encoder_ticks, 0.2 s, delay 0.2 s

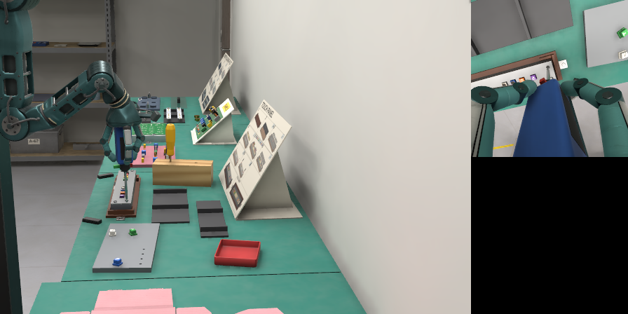R joints -12 -9 136 33 -100 137, 313 109 169, 1 1 -100, -37 -93 -1, 40, tips 0 -28 151, 21 12 151, -28 16 151. Torso joints 779. Base. Camera 1130 -1434 638, -30 92 -26, 95 31 1
1917,1945,3591,2427,914,3606,40,0,-28,151,21,12,151,-28,16,151,779,0,0,2048

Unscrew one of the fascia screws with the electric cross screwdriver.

1928,1943,3625,2447,867,3598,25,0,1,137,-13,-7,127,9,-5,128,778,0,0,2048
